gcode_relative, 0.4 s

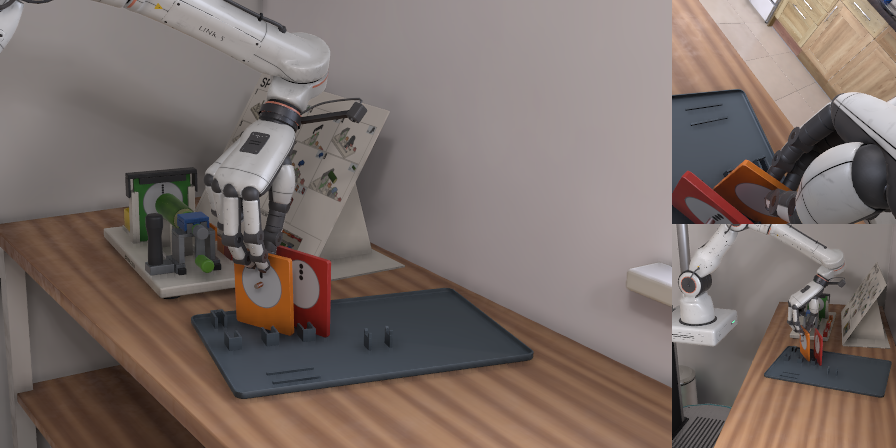R 572 -105 944, 4 3 -100, -86 -51 -5, 2, tips 21 55 176, 33 79 177, 9 78 178, -14 58 83, -30 58 75. Base. Camera 9 -1522 1450, 42 86 -29, 90 -43 2

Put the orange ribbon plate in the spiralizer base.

G91 G1 X0.2 Y1.9 Z58.9 A0.0 B-0.1 C0.5 S0.0
M100 (ring) -0.4 1.3 -2.4
M100 (little) -0.6 1.0 -2.5
